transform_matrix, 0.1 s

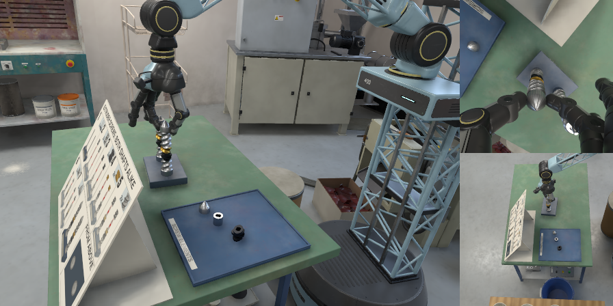R 903 89 183, -1 0 -100, 72 -70 -1, 26, tips 0 -26 176, 30 95 177, 0 23 178, -30 94 176. Camera 948 927 532, -24 -86 -46, -97 24 6
matrix: 0.697 0.717 -0.008 0.903 0.717 -0.697 0.003 0.089 -0.004 -0.008 -1.000 0.183; gripper: 0.026; thumb: 0.000 -0.026 0.176; index: 0.030 0.095 0.177; middle: 0.000 0.023 0.178; ring: -0.030 0.094 0.176

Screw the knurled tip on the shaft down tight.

matrix: 0.569 0.823 -0.009 0.903 0.823 -0.569 0.001 0.089 -0.004 -0.008 -1.000 0.183; middle: 0.000 0.023 0.177; ring: -0.030 0.094 0.177
